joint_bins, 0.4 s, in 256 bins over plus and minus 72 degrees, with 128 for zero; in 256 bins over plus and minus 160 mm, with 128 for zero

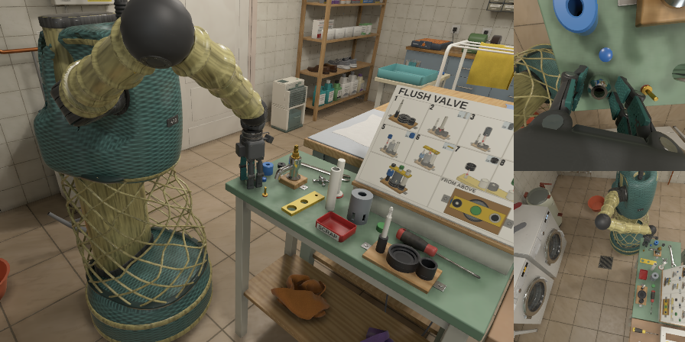R joints 121 24 55 132 99 56 49, 495 -3 21, 0 0 -100, 73 -68 0, 49. Torso joints 515. Camera 880 -894 587, -33 81 -48, 92 40 3

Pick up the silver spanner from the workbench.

131 129 133 128 134 132 127 111 128
